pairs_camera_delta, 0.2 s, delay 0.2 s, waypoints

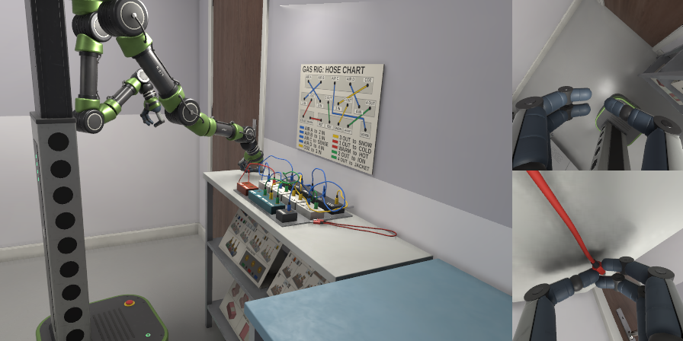R -32 5 1900, -19 60 78, -92 -39 8, 0, tips 0 -7 127, 12 13 132, -12 3 128. L -506 -219 1948, -12 83 55, 86 37 -36, 16, tips 0 17 130, 12 -16 131, -12 -16 130. Base. Camera 1334, 3 -97 -24

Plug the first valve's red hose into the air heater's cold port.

R: position x=+0 y=-9 z=-3 rotation rx=+0.1 ry=+0.1 rz=-0.4 thumb thumb_x=+0 thumb_y=+3 thumb_z=-1 index index_x=+0 index_y=-10 index_z=-6 middle middle_x=+0 middle_y=+1 middle_z=+1 | L: position x=+0 y=+0 z=-1 rotation rx=-0.2 ry=+0.1 rz=-0.2 grip=+1 thumb thumb_x=+0 thumb_y=+0 thumb_z=+0 index index_x=+0 index_y=+1 index_z=+0 middle middle_x=+0 middle_y=+1 middle_z=+0 | base forward=+0 left=+1 turn_left=+0.0
